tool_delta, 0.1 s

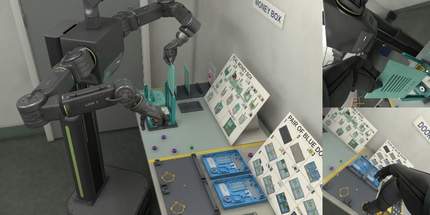R -41 779 986, 0 100 0, 98 0 19, 61, tips 13 2 104, 20 77 105, 5 76 105, -9 34 55, -18 33 50. L 30 774 1465, 0 93 -36, 98 8 20, 0, tips 13 -34 104, 20 -45 105, 5 -45 105, -8 -35 47, -18 -35 43. Base. Camera 1092, -1 58 82, 100 2 0

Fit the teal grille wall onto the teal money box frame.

R500500500500500500499t500500501i500500500m500500500r500500499l500500500 L502500504t501487494i498507497m500506497r500500500l500500500 B500500500
